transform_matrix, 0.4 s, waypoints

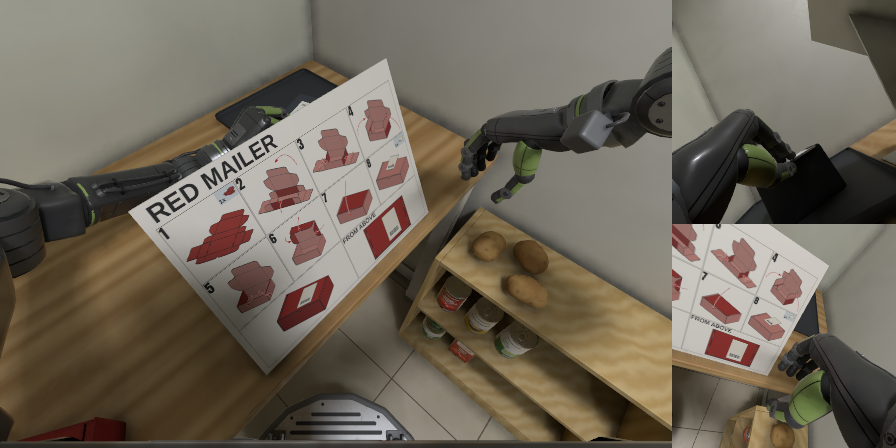R 422 -216 977, -5 9 -99, 84 54 0, 39, tips 15 20 124, 21 74 125, 4 74 125, -12 75 121, -27 76 109. L 653 94 884, 56 -69 -46, -29 35 -89, 1, tips 14 -37 125, 21 -52 126, 4 -53 126, -13 -51 122, -28 -53 109. Base. Head 0 54. Camera 96 -1 1327, 58 0 -81, 0 -100 0
right matrix: -0.537 0.842 -0.053 0.422 0.837 0.539 0.091 -0.216 0.106 0.004 -0.994 0.977; gripper: 0.039; thumb: 0.015 0.020 0.124; index: 0.021 0.074 0.125; middle: 0.004 0.074 0.125; ring: -0.012 0.075 0.121; little: -0.027 0.076 0.109
left matrix: -0.772 -0.295 0.564 0.653 -0.636 0.355 -0.685 0.094 0.002 -0.887 -0.461 0.884; gripper: 0.001; thumb: 0.014 -0.037 0.125; index: 0.021 -0.052 0.126; middle: 0.004 -0.053 0.126; ring: -0.013 -0.051 0.122; little: -0.028 -0.053 0.109
base: 0.000 0.000 0.000
head: 0.000 0.944

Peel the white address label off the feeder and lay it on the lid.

right matrix: -0.533 0.844 -0.051 0.421 0.840 0.536 0.088 -0.216 0.102 0.004 -0.995 0.978; gripper: 0.038; index: 0.021 0.073 0.125; ring: -0.012 0.074 0.121
left matrix: -0.771 -0.294 0.564 0.636 -0.637 0.360 -0.682 0.102 -0.002 -0.885 -0.465 0.907; gripper: 0.000; thumb: 0.017 -0.051 0.120; index: 0.021 -0.045 0.123; middle: 0.004 -0.052 0.124; ring: -0.012 -0.046 0.121; little: -0.028 -0.049 0.109
head: 0.004 0.943
